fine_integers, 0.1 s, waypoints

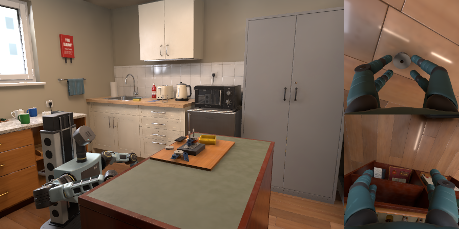R 481 -337 550, 0 0 -100, 0 100 0, 112, tips 19 -66 131, 19 66 131, -19 66 131, -19 -66 131. L 291 494 35, 0 0 -100, 98 21 0, 37, tips 19 27 131, 19 -27 131, -19 -27 131, -19 27 130. Base. Camera 1040 -1215 1253, -27 95 -18, 96 28 -1
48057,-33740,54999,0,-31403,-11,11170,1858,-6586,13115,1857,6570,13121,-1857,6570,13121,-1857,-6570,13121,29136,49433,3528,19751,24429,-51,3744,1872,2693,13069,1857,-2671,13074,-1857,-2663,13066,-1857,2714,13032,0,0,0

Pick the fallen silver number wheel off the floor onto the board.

48106,-33807,54957,-1,-31411,-14,11170,1858,-6583,13116,1857,6567,13122,-1857,6567,13122,-1857,-6567,13122,29145,49442,1762,19730,24402,22,941,1872,2093,12969,1857,-1771,12874,-1857,-1863,12866,-1857,1914,12932,-65,54,2
